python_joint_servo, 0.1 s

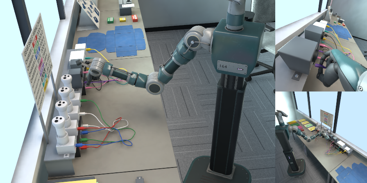R joints 7 32 72 78 -30 -84 86, 126 -786 124, 16 -35 -92, -91 -41 -1, 1, tips 18 35 106, 21 56 108, 7 45 62, -10 43 55, -22 42 51. Torso joints 733. Base. Camera 1438 216 1168, -73 -38 -57, -43 90 -5
arm.servo_j([0.116, 0.562, 1.257, 1.356, -0.530, -1.459, 1.497])
arm.gripper.move(0.001)
arm.move_thumb(0.018, 0.035, 0.106)
arm.move_index(0.021, 0.056, 0.108)
arm.move_middle(0.007, 0.045, 0.062)
arm.move_ring(-0.010, 0.043, 0.055)
arm.move_little(-0.022, 0.042, 0.051)
torso.move(0.733)
base.move(0.000, 0.000, 0.000)

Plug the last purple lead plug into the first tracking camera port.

arm.servo_j([0.117, 0.564, 1.256, 1.354, -0.529, -1.458, 1.498])
arm.gripper.move(0.000)
arm.move_thumb(0.021, 0.053, 0.095)
arm.move_index(0.022, 0.038, 0.095)
arm.move_little(-0.022, 0.042, 0.050)
